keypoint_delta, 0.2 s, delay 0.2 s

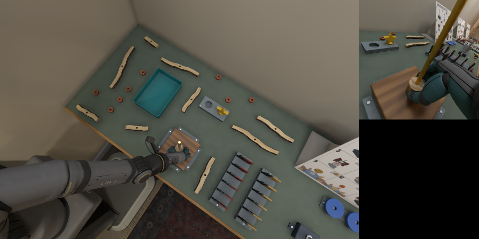R 0 670 36, 7 91 41, 98 0 -18, 26, tips 13 20 104, 19 58 105, 4 58 104. Base. Camera 729, 0 97 23, 100 0 0

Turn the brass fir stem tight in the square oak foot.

R463501529606499465542499425t502528490i498482494m500493498 B500500500
